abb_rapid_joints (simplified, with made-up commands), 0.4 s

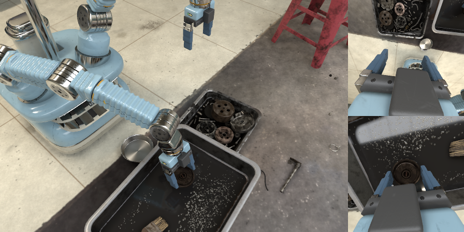R joints -17 76 -9 36 -17 57 21, 761 -43 274, 31 0 -95, 0 -100 0, 77. L joints -6 26 -1 66 -19 90 5, 564 269 551, 0 0 -100, 0 -100 0, 94. Torso joints 21. Camera 1022 -370 1090, -42 47 -77, 76 66 -1
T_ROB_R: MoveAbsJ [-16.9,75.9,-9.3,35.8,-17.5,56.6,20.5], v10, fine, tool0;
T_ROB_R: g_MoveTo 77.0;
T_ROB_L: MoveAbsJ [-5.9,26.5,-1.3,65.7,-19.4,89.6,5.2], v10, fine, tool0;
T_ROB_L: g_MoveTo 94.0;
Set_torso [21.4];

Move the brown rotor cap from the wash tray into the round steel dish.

T_ROB_R: MoveAbsJ [-25.9,55.1,-12.9,71.2,-19.8,44.8,29.2], v400, fine, tool0;
T_ROB_R: g_MoveTo 62.0;
